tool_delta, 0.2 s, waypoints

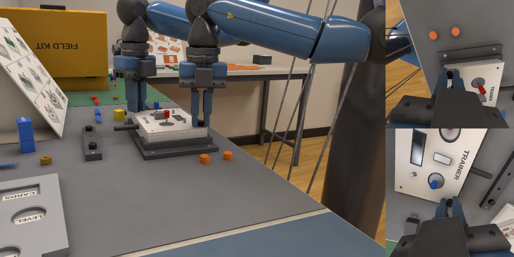R -135 177 733, 0 100 0, -63 0 -78, 14. L 22 178 626, 0 100 0, -100 0 -5, 14. Base. Camera 238, 1 30 95, 100 -3 0

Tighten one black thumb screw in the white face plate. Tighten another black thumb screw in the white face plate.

R501500500500500554493 L499500500500500554493 B500499500
